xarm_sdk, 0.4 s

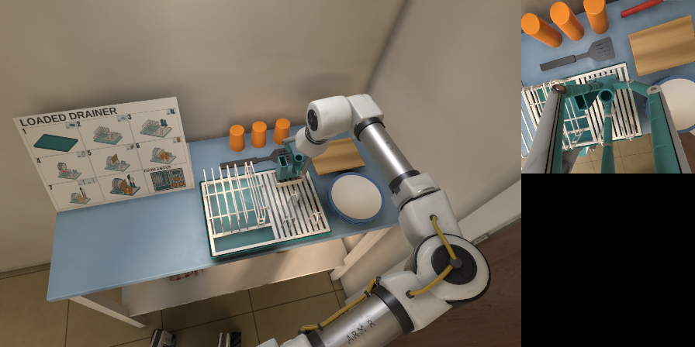R 638 -358 132, 26 7 -96, -46 -87 -19, 21, tips 0 -16 198, 14 9 199, -15 8 199. Base. Camera 100 -231 899, 54 -2 -84, 4 -100 5
arm.set_servo_cartesian([637.6, -358.3, 132.0, -168.9, -10.9, -30.3])
arm.set_gripper_position(101)
arm.move_thumb(0.0, -16.0, 198.3)
arm.move_index(14.4, 8.9, 198.5)
arm.move_middle(-15.3, 8.5, 199.0)
base.move(0.0, 0.0, 0.0)

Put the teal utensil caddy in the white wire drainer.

arm.set_servo_cartesian([649.1, -360.8, 118.6, -170.5, -5.0, -29.9])
arm.set_gripper_position(31)
arm.move_thumb(-1.0, -2.0, 194.3)
arm.move_index(-2.6, -2.3, 191.4)
arm.move_middle(5.7, -4.5, 190.0)
base.move(0.0, -0.3, 0.0)
